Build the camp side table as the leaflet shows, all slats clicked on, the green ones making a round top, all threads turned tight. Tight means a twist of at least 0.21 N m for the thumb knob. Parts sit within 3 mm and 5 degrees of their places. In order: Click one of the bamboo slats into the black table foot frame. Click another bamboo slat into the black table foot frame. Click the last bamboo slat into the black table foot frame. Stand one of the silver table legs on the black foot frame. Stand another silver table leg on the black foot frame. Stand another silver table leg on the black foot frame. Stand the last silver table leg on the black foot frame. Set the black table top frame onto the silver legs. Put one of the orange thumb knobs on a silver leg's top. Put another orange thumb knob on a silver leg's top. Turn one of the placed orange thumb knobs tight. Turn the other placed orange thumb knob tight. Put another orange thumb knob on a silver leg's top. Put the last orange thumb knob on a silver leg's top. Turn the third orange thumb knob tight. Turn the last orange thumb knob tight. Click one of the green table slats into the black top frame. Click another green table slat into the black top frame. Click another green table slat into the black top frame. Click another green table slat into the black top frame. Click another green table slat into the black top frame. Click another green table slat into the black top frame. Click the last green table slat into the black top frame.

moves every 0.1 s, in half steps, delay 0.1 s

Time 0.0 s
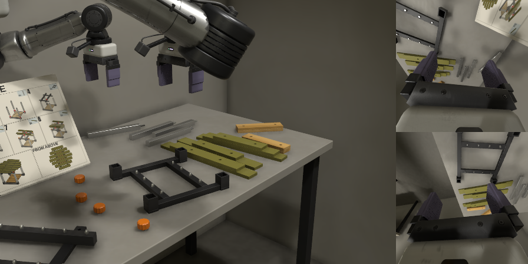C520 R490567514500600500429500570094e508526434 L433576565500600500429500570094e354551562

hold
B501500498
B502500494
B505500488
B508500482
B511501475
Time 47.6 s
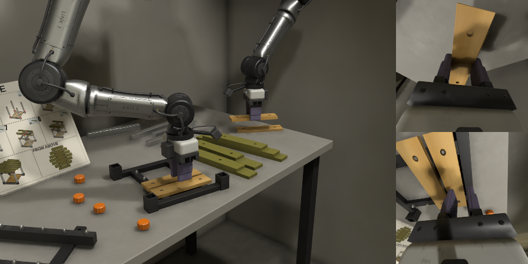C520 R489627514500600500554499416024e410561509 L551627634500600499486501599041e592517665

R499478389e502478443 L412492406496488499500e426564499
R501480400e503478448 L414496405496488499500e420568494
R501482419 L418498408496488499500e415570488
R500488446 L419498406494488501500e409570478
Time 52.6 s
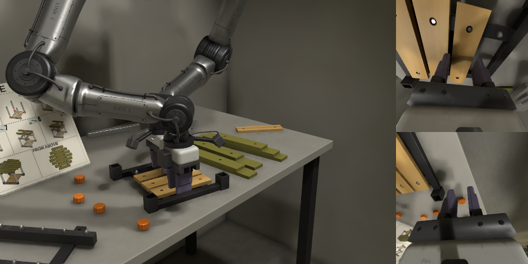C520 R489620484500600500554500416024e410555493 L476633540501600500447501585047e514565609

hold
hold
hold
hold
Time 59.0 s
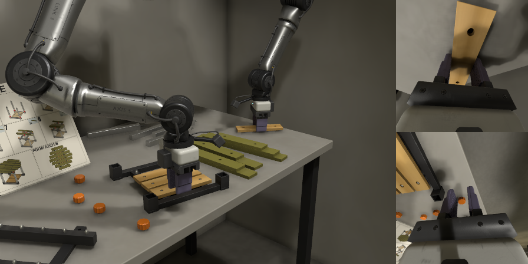C520 R489620484500600500554500416024e410555493 L558639641500600500489500599041e591522663

L453438460497494500500e504482508
L425450437496490499500e476508511
L408468423496488499500e449534513
L399482411496486499500e428554509
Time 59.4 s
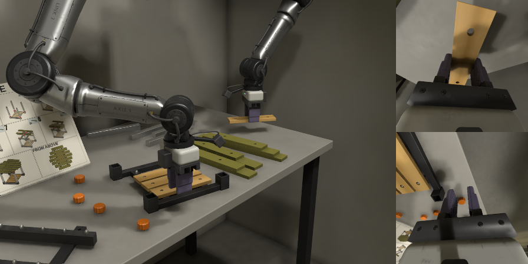C520 R490620484500600500554500416024e410555493 L548628632500600499485502599041e592519664

L399490408496486499500e415564503
L401494410496486499500e408568496
L402496408494488501500e402568488
L402496408494488501500e397566478
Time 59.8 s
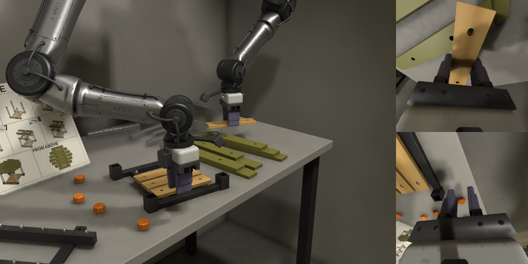C520 R489620484500600500554500416024e410555493 L527626613501600496475504597041e575531664

L403496407496488499500e393564470
L405498408496486499500e392560462
L407498405496486499500e391556453
L407498405496486499500e392550446
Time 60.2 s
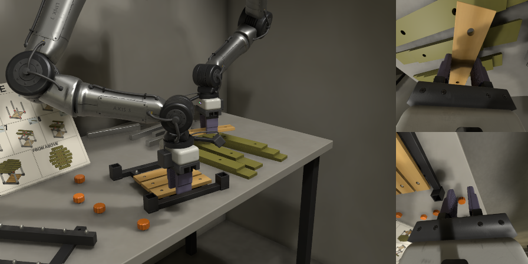C520 R489620484500600500554500416024e410555493 L508625594503600493466508594041e554544659

L406498403496488499500e391546438
L407498402496486499500e394538430
L408496403496486499500e398530426
L411498403496486499500e402524418
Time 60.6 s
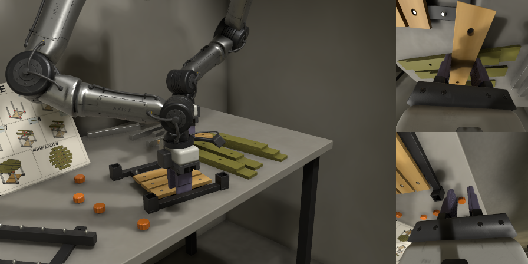C520 R489620484500600500554500416024e410555493 L489625574504599490457511590041e532554646

L414502403497486497500e408520413
L423510410498486499500e421514413
L435518425497488500500e439510420
L461520456e471510446
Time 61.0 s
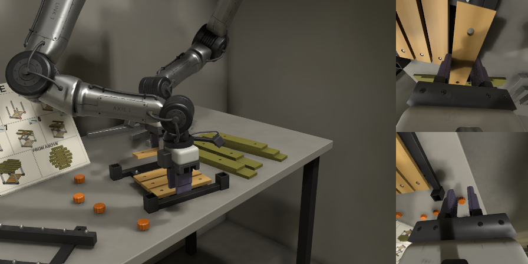C520 R489620484500600500554500416024e410555493 L472626555507599489449513585041e513558629

L485518483500498500500e498512470
L500514500e508510486
L502510501
L500506500
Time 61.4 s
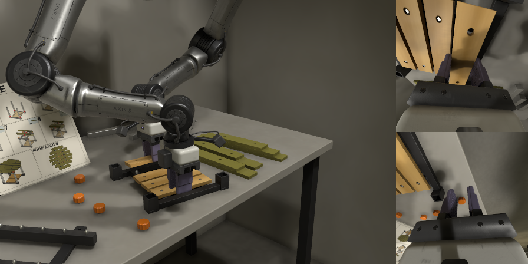C520 R490620484500600500554500416024e410555493 L469630551507599489447513584041e510560620

L500504500
hold
hold
hold
L501508498
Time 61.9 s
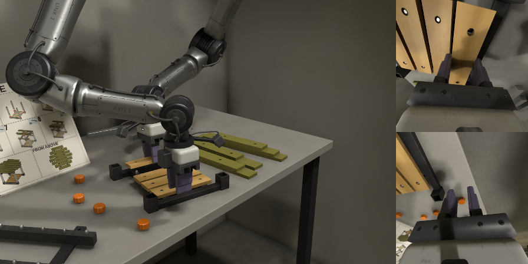C520 R489620484500600500554500416024e410555493 L469630551507599489447513584041e510560620

L503514500
L503520500500498500500
L502522501
L502520501
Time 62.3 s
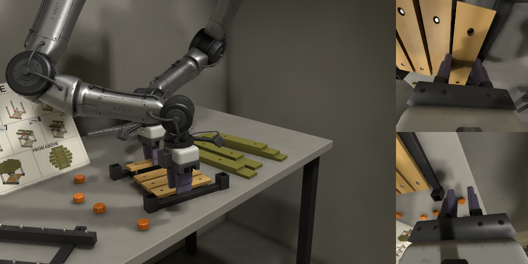C520 R489620484500600500554500416024e410555493 L469633551507599489447513584041e510561619

L500512500500500500510
L500506500500500500506
hold
hold
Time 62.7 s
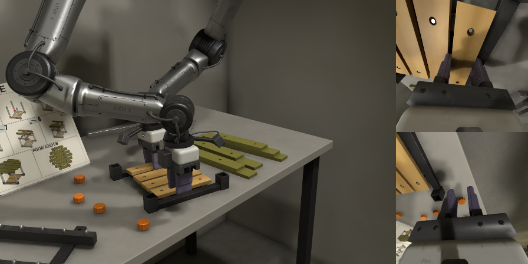C520 R489620484500600500554500416024e410555493 L469635551507599489447513584041e510561618

hold
hold
L503502500501500498500
L503496500507500503500
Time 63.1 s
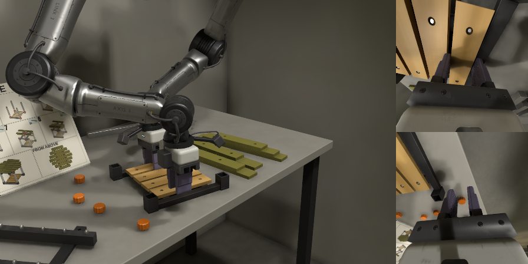C520 R489620484500600500554500416024e410555493 L469636551507599489447513584046e510561618

L503492497512500507500
L503488497515500510500e506504489
L500486500515500510500e512508489
L500490500
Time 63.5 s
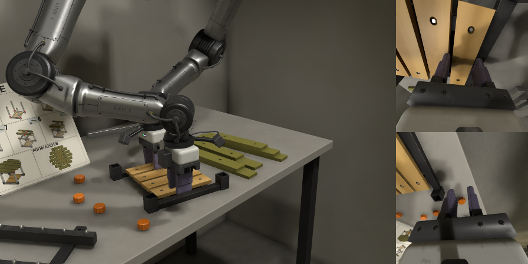C520 R489620484500600500554500416024e410555493 L469634551503600496446505584047e510561617

L500496500503500503500
hold
L500500500500500500477
L500500500
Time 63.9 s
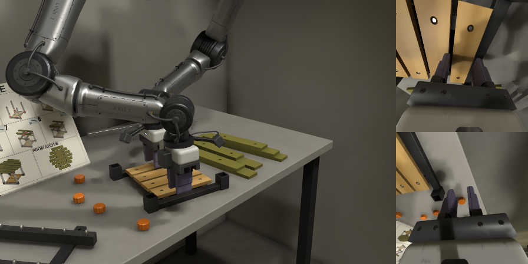C520 R489620484500600500554500416024e410555493 L469633551500600500446500584047e511562616

hold
hold
hold
hold
hold
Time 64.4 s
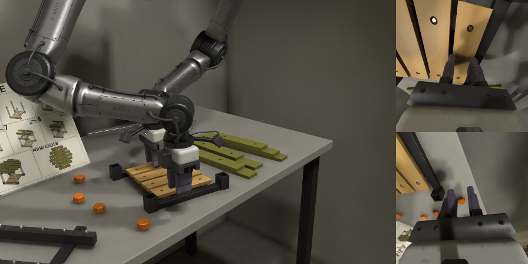C520 R489620484500600500554500416024e410555493 L469633551500600500446500584024e511562616

L500504500
L500510500
L498518499
L500520500
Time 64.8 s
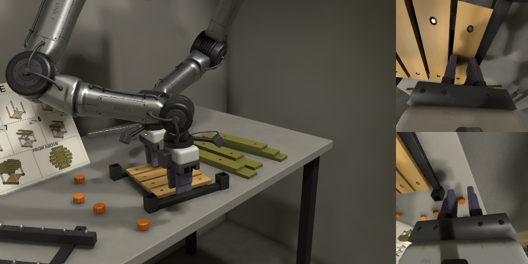C520 R489620484500600500554500416024e410555493 L469634551500600500446500584024e511562616

L500522500
L500526500
L500526500
hold
